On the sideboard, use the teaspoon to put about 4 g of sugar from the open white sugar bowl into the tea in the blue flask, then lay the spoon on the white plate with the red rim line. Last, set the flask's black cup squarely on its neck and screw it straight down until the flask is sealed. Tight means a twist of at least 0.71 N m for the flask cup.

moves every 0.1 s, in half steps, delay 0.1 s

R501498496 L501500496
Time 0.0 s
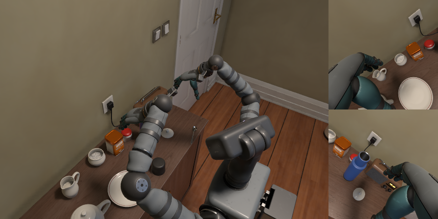C542 R534686480500600500414500552096t515488623i521606624m504606625r487607622l472604602e605680464 L484679413501600500586499449096t515512623i521394624m504394625r487393622l472396602e489653337

Rm500498500
Ri498500500m500481499r500489501l500498501
Ri496500500m500456485r500458494l502476507
Ri495500500m502445462r502437467l506446496
Rm502459456r503450447l507439468
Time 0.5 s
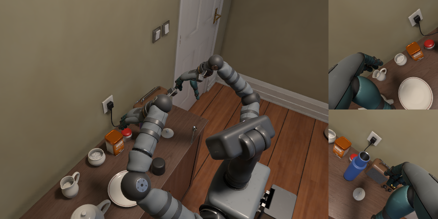C542 R534686480500600500414500552080t515488623i517606624m504561609r488562613l474577609e605680464 L484679413501600500586499449096t515512623i521394624m504394625r487393622l472396602e489653337

Ri498500500m502483469r502477457l505462455
Rl501489465
Rm500499494l500500486
R501500496m500500496r500500498l500501494
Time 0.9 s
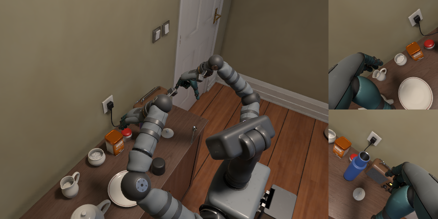C542 R534686480500600500414500552072t515488623i515605624m506544578r490539571l478538563e605680464 L484679413501600500586499449096t515512623i521394624m504394625r487393622l472396602e489653337

R501504496m500500497r500500498 L501504496
R501514496r500500498e498516501 L501514496e499516504
R501528496r500500498e498530501 L501530496e501532504
R500542498e500542500 L501542496e500544502
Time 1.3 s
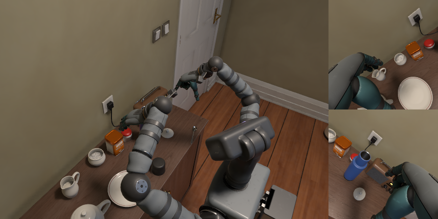C542 R534690480500600500414500552072t515488623i515605624m506544575r490539568l478539560e605684464 L485683413501600500586499449096t515512623i521394624m504394625r487393622l472396602e489657337

R500550498r500500498e502546500 L501550496e498548501
R501548496r500501499e502546500 L501548496e498548501
R501542496r500501499e498544501 L501542496e499544504
R501536496e498540501 L501536496e501540504
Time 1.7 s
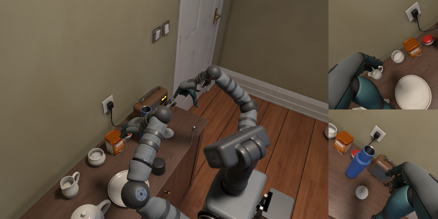C542 R534700480500600500414500552072t515488623i515605624m506544575r490540567l478539560e606694464 L485694413501600500586499449096t515512623i521394624m504394625r487393622l472396602e489667337

R501536496e498538500 L501538496e501540504
R501538496e498540500 L501540496e501542504
R501540496e498542501 L501540496e499544504
R501538496e498540501 L501538496e501542504
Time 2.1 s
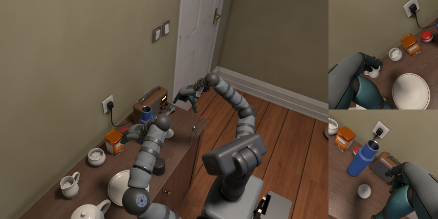C542 R534709480500600500414500552072t515488623i515605624m506544575r490540566l478539560e606703464 L485703413501600500586499449096t515512623i521394624m504394625r487393622l472396602e489676337

R501528496e494536500 L501530496e505538505
R501514496e492522500 L501516496e505524505
hold
L503498497
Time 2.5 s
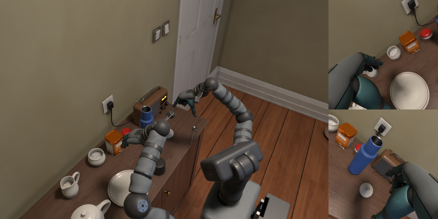C542 R534713480500600499414500552072t515488623i515605624m506544575r490540566l478539560e605708464 L484707413501600500586499449096t515512623i521394624m504394625r487393622l472396602e490681337

hold
hold
R500500498500502500500 L498504500502498500500
R501504496500516500500t500506501i500495501 L484516508515492499500
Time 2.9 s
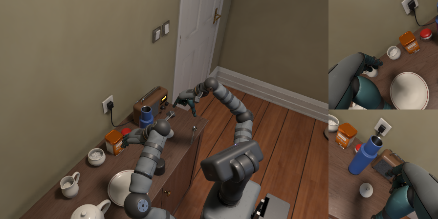C542 R534713480500600500414500552072t515488623i515605624m506544575r490540566l478539560e605708464 L485707413500600500586500449096t515512623i521394624m504394625r487393622l472396602e490681337

R501510494500530500500t500511501i500489501 L466532520526484496500
R500516494502536500500t500512501i500488501 L449546531530480495500
R497522495500536500500t500511499i500487495 L441556539532478496500
R499524496500536500500t500511493i500487487 L438560542534478496500
